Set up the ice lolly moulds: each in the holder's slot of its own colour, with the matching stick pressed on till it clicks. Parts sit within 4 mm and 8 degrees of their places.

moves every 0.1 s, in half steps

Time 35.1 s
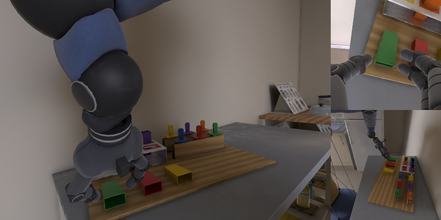C506 R470549341476577559580481557052t500462677i515537678m485536678e540420362

R498534514
R499518507
R500504503
hold
hold
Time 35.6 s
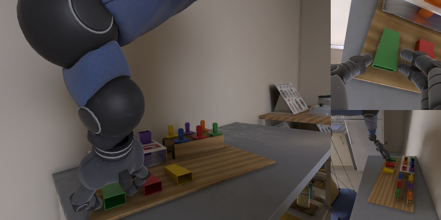C506 R469554343476577559579481558052t500462677i515537678m485536678e540423362

R500496497t500504500i500496500m500496500
Rt500507500i500493500m500494500
R498496496t500505499i500497499m500497499
Rt500510497i500493498m500493498
R498496496t500501500i500495500m500499500
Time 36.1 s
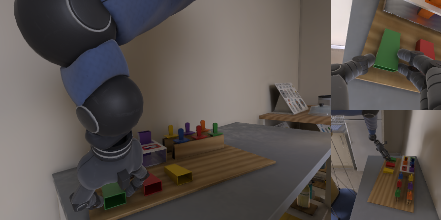C506 R469554343476577559579481558040t500469676i515530677m485532677e540423362

Rt500499501i500497501m500501501
Ri500497501
R501494498t500503500i500499500m500498500
R501492498t500510497i500495498m500492498
R501486498t500516495i500491497m500487497
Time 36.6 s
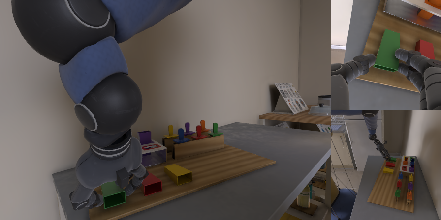C506 R468553343476577559579481558036t500470676i515525677m485533678e540423362

R500468500500502503500i500491497m500486496
R500446503498508509500i500493498m500485496
R497424513491530526500t500512497m500484496
R491410524483554546500i500498500
R488412537478570557500m500483496e530462538
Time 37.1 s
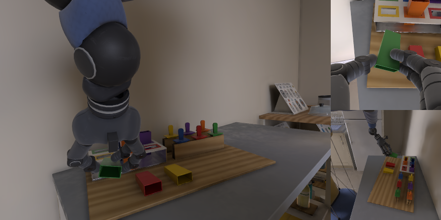C506 R467536346474576559594505535030t500472676i515517675m485534678e544415367

R484422541475578565500e527462533
R480428549475580568500e528468532
R478434552474578569500e533466533
R475440558474576569500e521426515
R476446560472574568500e515420507
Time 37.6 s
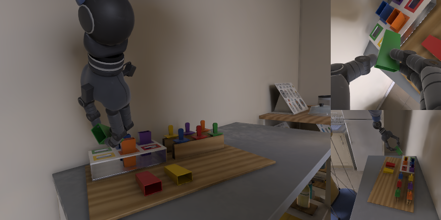C506 R461520360470573561571560463030t500473676i515517675m485534678e551402374

R474450562472574568500e519430508
R472454568468576570500e532470527
R469464571467576571500
R471474575467574571500
R469488578468572572500
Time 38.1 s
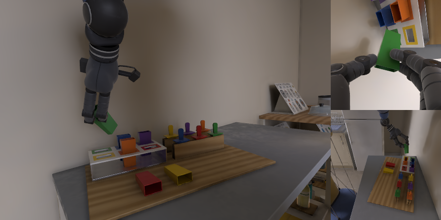C506 R453510379466571562486561422030t500473676i515517675m485534678e559397381

R469502578467572574500
R472528568467568571500
R477554556468564567500
R485564534479544547500
R494560516490524528500e522580511
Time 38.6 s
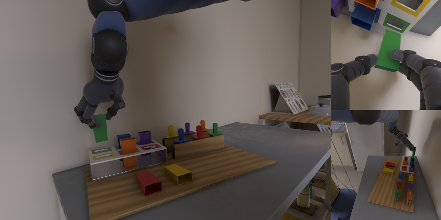C506 R447521395463568563424517437030t500473676i515517675m485534678e569420389

R498536499e513548506
R501514496
hold
Rt500510497
R500500497499500502500
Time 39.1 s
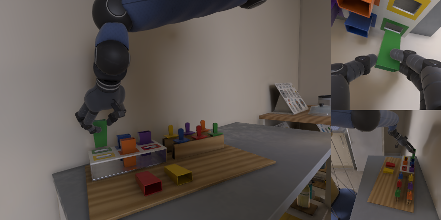C506 R447524395462567564423515438030t500472676i515517675m485534678e571425390

hold
R500506497
R501520496496502499500
R503538497494502498500
R503550497
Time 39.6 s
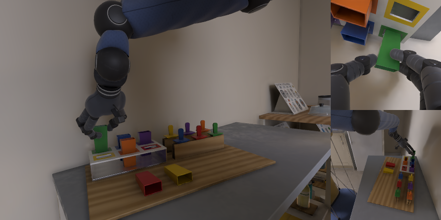C506 R447530395463569562422513439030t500472676i515517675m485534678e571429390

R501550496
R500536497e497518495
R500522497
hold
hold
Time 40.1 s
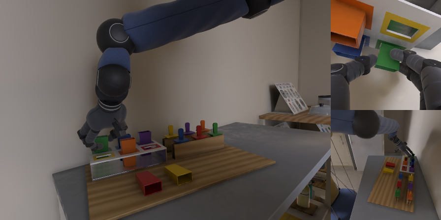C506 R447538395463569562422513438030t500472676i515517675m485534678e570433389

hold
hold
hold
R498498496
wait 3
Rt500506499m500490498
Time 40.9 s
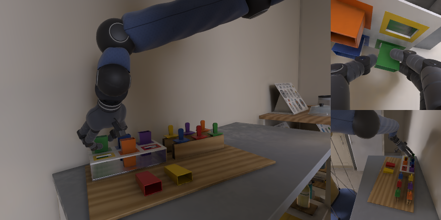C506 R447538395463569562422513438030t500472676i515517675m485534678e570433389

R498496496t500501500m500499500
R497496495t500499500i500501500m500501500
R497494495t500498499i500503500m500503500
R501480490t500497499i500505500m500504499
R507462485t500493500i500512502m500507500
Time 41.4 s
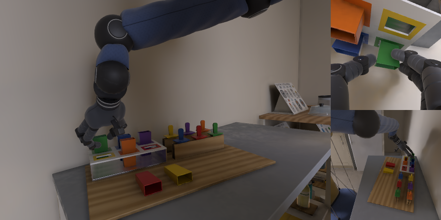C506 R447535393462569562422513438037t500469676i515520675m485537678e570433389

R523450470499502502500t500493500i500515502m500505499
R541450454496506505500t500494501i500513503m500501500e514488512
R568464431494514510500i500509502m500497500e513506506
R582480417493520515500i500505501m500496500e507524498
R585498414494522516500e491512492
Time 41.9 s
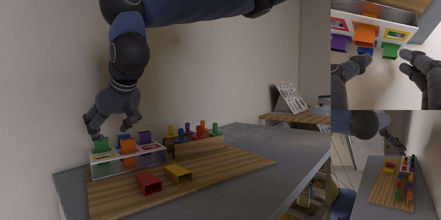C506 R462526378462569562416502446052t500462677i515535678m485538678e574432391

R577508421494520516500m500498500e461450481
R575516422493520515500e433396462
R581524419491522514500e414384444
R586536418491524514500e404406425
R587554421492524516500e401442412
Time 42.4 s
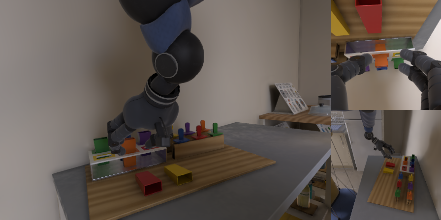C506 R483533358461567564409485461052t500462677i515536678m485537678e557411380

R572564435491522514500e416482420
R547564456494516508500e444518445
R524552478e475532474
R512528492
hold
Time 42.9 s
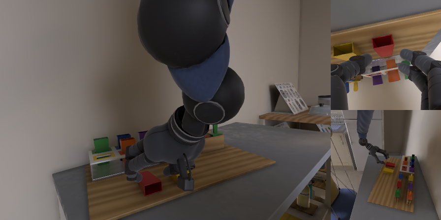C506 R492546350463567565407478470052t500462677i515536678m485537678e544413368

hold
hold
R495516506
R491534514
R492542516
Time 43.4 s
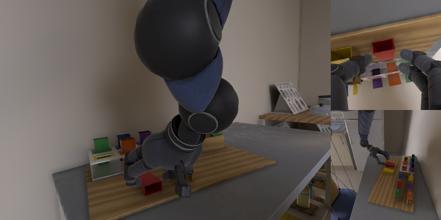C506 R490551352464567565407479470052t500462677i515536678m485537678e545415368

R494534513
R498518506
R501504498500500500500
hold
hold
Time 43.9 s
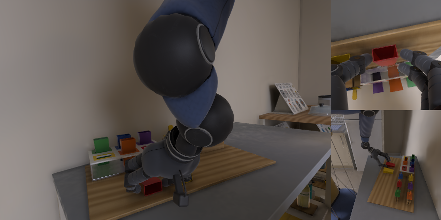C506 R490554353464567565407479470052t500462677i515536678m485537678e546419369

Rt500504500i500496500m500496500
R503498500t500508500i500494500m500493500
Rt500504499i500497499m500497499
R503496500t500503500i500497500m500497500
Rt500501500i500499500m500495500
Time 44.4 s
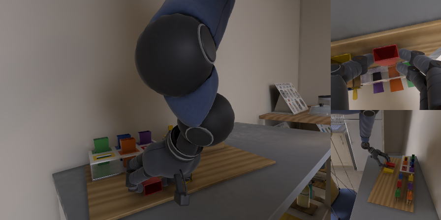C506 R490554354464567565407479470043t500467676i515532678m485532678e546419369

R503498500t500499500i500501500m500496500
R503498497m500495500
R503496497t500504499i500497499m500499499
R500492497t500511498i500492499m500495499
R501488498t500516496i500488498m500492498
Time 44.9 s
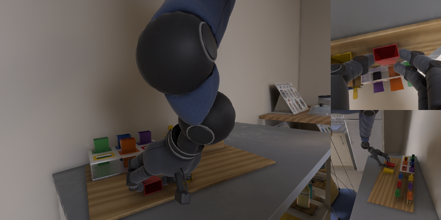C506 R491554354464567565407479470037t500470676i515533678m485526677e546419370

R500470500501498498500i500488497m500492498e502472507
R500450503505492491500t500513496i500484496m500493498e501452506
R498432512513474472500i500482496m500495499e508428509
R498426522523454451500e515412513
R495428527527444442500e516404508
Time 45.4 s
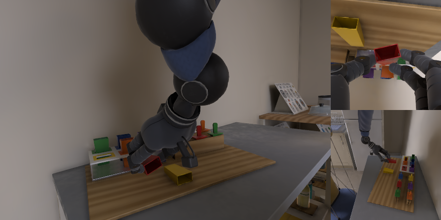C506 R490539357465568565415506448030t500472676i515534678m485517675e547404371

R496438530527440439500
R497448529527442439500
R496448533526442441500
R496452533525442442500e522424502
R496454536523444444500e521426500
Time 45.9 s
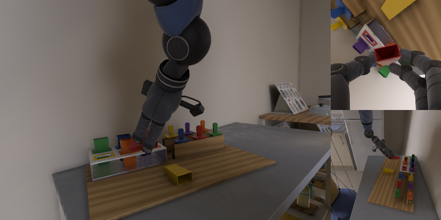C506 R489526366469571563469555423030t500472676i515534679m485516675e551383370

R496454536523442444500e523428498
R496458536521442444500e525432498
R495460540521442444500
R494460542521440444500
R494462545521440444500
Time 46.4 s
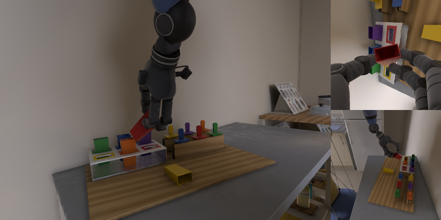C506 R488516377472573562541567438030t500472676i515534679m485516675e556365368

R496466546521440444500e517446488
R494474547519438446500e513452485
R493480552519436443500e508460484
R494492555519434443500e503472484
R493518549519432440500e487492481
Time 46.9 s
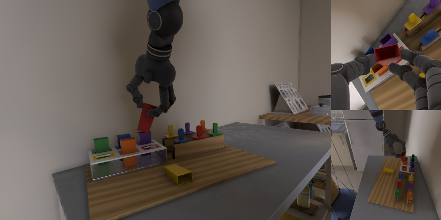C506 R487512391476576560592538488030t500472676i515534679m485516675e558352363

R495542543517432442500
R497550526513450459500e482540509
R498548512506470477500e497554531
R502532501503488490500e503544531
Rt500511497i500482495
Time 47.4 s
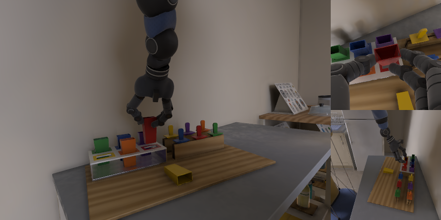C506 R486524397478578559597511521030t500472676i515534679m485516675e555360364

hold
hold
hold
hold
R498518499497502497500e510536529
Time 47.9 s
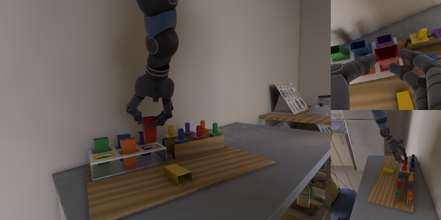C506 R486523396478578559597512521030t500472676i515533678m485516675e555360365

R497538500495504496500e517566551
R500554500e524590565
R500556500e527596564
R500546497e523582550
R501530496e516556531
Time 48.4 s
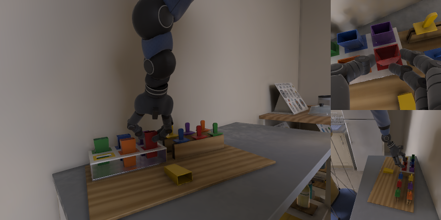C506 R486537397481579558598510519030t500472676i515533678m485516675e561380378

R501514496e507534516
Re502516507
hold
hold
Rt500508498i500487497m500501500e509512511
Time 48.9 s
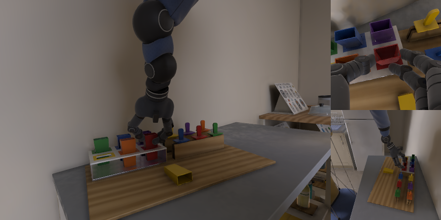C506 R486538397480579558598510519030t500472676i515533678m485516675e561383380

R501498498t500503499i500495499m500501500e516522518
Rt500499500i500501500e520524522
R504494498t500498500i500502500m500502500e520524522
R505480494t500497500i500503500m500503500e528518526
R506464487t500496500i500504500m500505500e537516531
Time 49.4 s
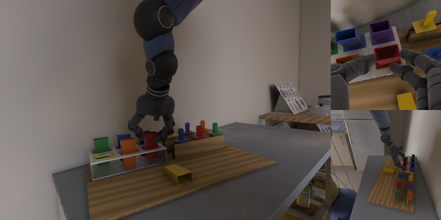C506 R487536396480579558598511519036t500469676i515536679m485519675e567387385

R513454475501498498500t500493500i500506500m500515502e541520535
R526458456505492497500i500503499m500515502e525514521
R542476431512482492500i500500499m500513502
R558500408520472485500i500497499
R565522398524466481500i500497500m500504501
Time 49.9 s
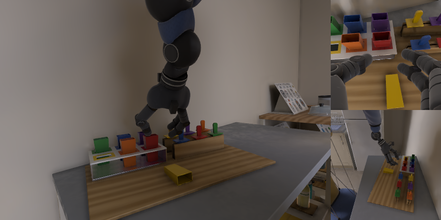C506 R497530381476575562594501534051t500463676i515538678m485535677e569388387

R566538396525466479500
R564552405525468479500e402546424
R556558417524470481500e400558414
R540554440517480486500
R525546461509490492500
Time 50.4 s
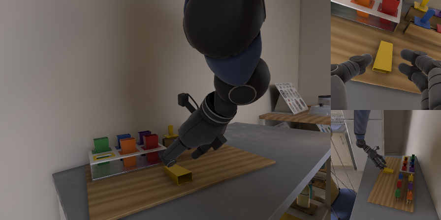C506 R510543361471567568581481555051t500462676i515537678m485536678e547398369

R511526483505498497500
hold
hold
hold
R497518503
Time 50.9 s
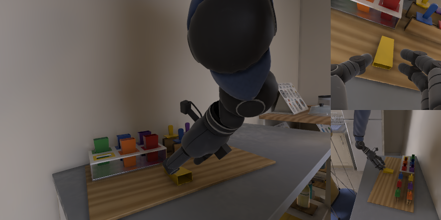C506 R511546360471567569581479555051t500462676i515537678m485536678e543403365

R494538510
R493542515500498497500
R493532512
R496518505500500500500
hold
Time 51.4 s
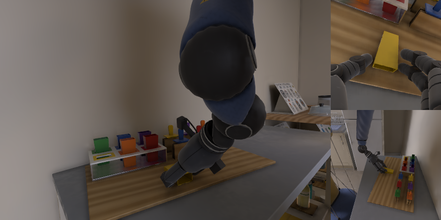C506 R509555363471567569581478555051t500462676i515537678m485536678e544410367

hold
hold
Rt500503500i500496500m500496500
R500498497t500510500i500489500m500489500
R498498496t500503500i500498500m500497500
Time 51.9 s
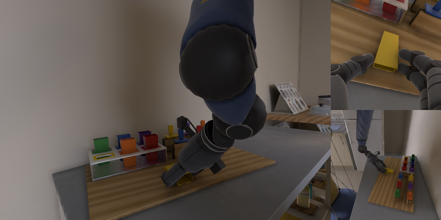C506 R509554363471567569581478555041t500467676i515531678m485531678e544410367

Rt500501500i500498500m500498500
R497498497t500501500i500499500m500498500
R497498497t500508499i500494499m500493499
R498496496t500513497i500490498m500489498
R500494497t500515495i500489497m500487496
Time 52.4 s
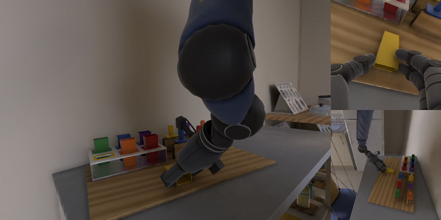C506 R509554362471567569581478555036t500470676i515525677m485532679e544410367

R501492498t500513496m500486496
R500488497499500502500t500513497i500494499m500483496
R499468494498504506500t500512497
R496446492493514515500m500482495
R485434490479538537500
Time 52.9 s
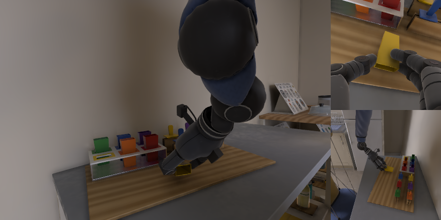C506 R508546362471567568586487550031t500472676i515517675m485533679e545405368

R472434493467562561500
R463442498461574574500
R455450501460578576500e548486545
R452456504458578575500
R448460503460578573500
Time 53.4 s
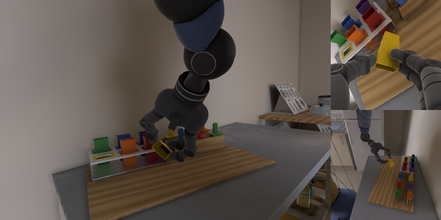C506 R497533362470572563581554478031t500472676i515517675m485533679e557399379

R446464505458578572500
R444466508458580572500e537512534
R444470511458580569500e524484518
R444474508459578568500e523492516
R444478508458580566500e531524526
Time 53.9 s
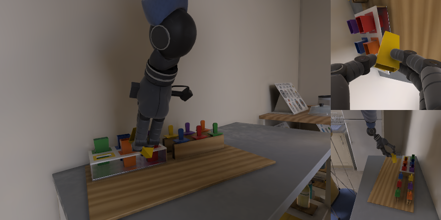C506 R482525364467575558501562421031t500472676i515517675m485533679e564399385

R443476515456582565500e532538530
R442482519457582563500e517514514
R439484520459580562500t500510497i500501500e514504509
R422486531467560548500e503500503
R405492546477540530500e494516498
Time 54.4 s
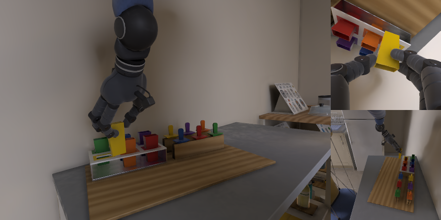C506 R465522372466577554428516432031t500472676i515518675m485533679e567403388

R414500553490518515500e493522496
R441510549
R469510531
R490502512
hold
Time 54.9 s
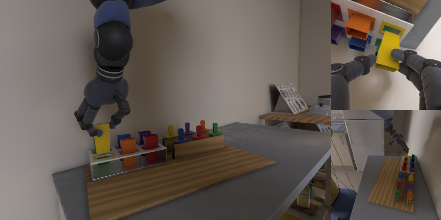C506 R454524381466578553424511436031t500472676i515518675m485533679e565407387

hold
hold
hold
R500518497
R500538497500498497500
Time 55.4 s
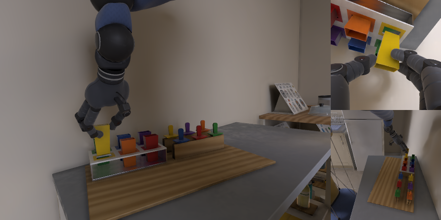C506 R454526381466577553425511435031t500472676i515518675m485533679e565407387

R501552496
R501552498e495536496
R501544498e495528496
R500532497
R501514498
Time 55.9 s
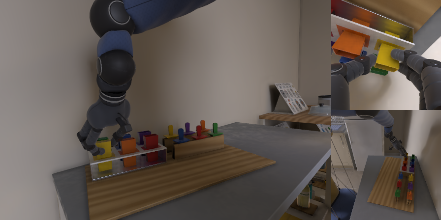C506 R454538381466578553425512435031t500472676i515518675m485533679e564415386

hold
hold
hold
R498498496t500506499m500490498
Rt500499500m500499500
R498498496t500499500i500502500m500502500
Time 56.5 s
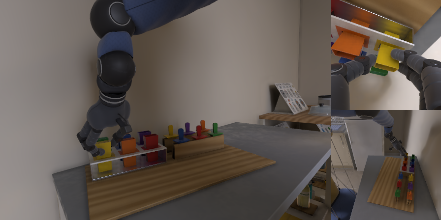C506 R453538381466578553425512435032t500471676i515518675m485533679e564416386

R498494496t500498500i500503500m500503500
R499486494t500497500i500505501m500504500
R502476491t500493499i500513501m500506499
R505470491t500493500i500513502m500504499
R505470491i500512501m500500499
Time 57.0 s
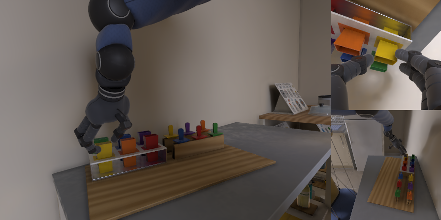C506 R454534380466578553425511435048t500464676i515529676m485540678e564414386

R502482494i500507502m500497500
Ri500504501
R500498497
Ri500501500
R503494497t500504500i500496500m500496500
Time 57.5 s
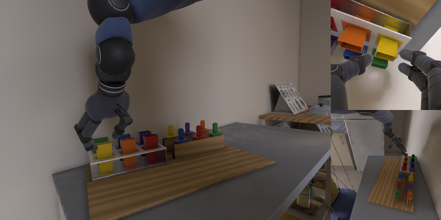C506 R454532379466578553425512435052t500462676i515536678m485537678e564412386

R517474498503496497500t500512500i500488500m500488500
R539452504505490491500m500488500e523456516
R571442518509470476500t500501500i500499500m500498500e545426530
R600444534516450459500t500506499i500495499m500494499e566406537
R618454549520436449500t500501500i500499500m500498500e579406540
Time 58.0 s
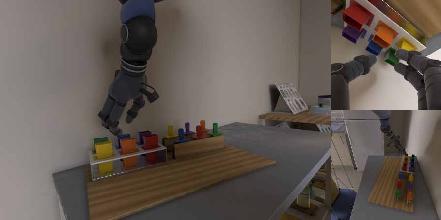C506 R471521384468580551449531420032t500472676i515526678m485526678e573398391

R624466554522428443500t500508498i500493498m500493498e584412536
R624476557522422440500t500511497i500491498m500491498e588416532
R622482557519422440500t500501500i500499500m500498500e589422527
R617486556516424443500t500503500i500497500m500496500e587430523
R614490554514426446500t500494503i500504502m500504502e583440520
